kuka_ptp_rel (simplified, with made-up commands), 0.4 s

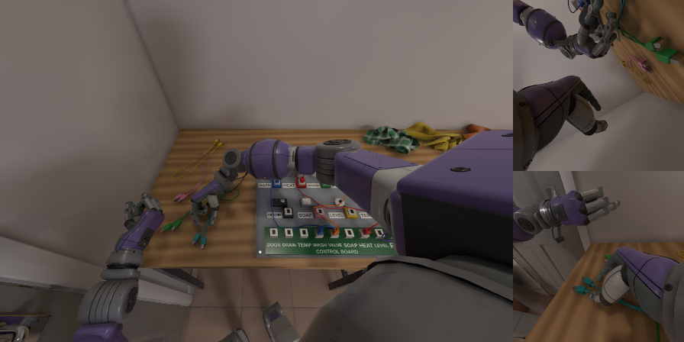R joints 65 31 -81 74 120 -55 -32, 378 3 882, -60 32 -73, 46 89 0, 13, tips 15 27 124, 15 67 125, 6 43 74, -10 40 66. L joints -2 24 -17 117 8 -1 -79, 458 137 1000, 98 21 4, -21 98 -5, 12, tips 15 -27 124, 15 -66 125, 6 -43 74, -10 -40 66. Torso joints 517. Base. Head -28 50. Camera 98 -36 1409, 57 -30 -77, -47 -88 0

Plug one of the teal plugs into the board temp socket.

R: PTP_REL {A1 -3.64, A2 0.99, A3 -1.31, A4 5.16, A5 -3.25, A6 5.10, A7 1.87}
R: GRIP(12.9)
L: PTP_REL {A1 0.10, A2 0.03, A3 -0.02, A4 -0.10, A5 0.04, A6 0.00, A7 0.04}
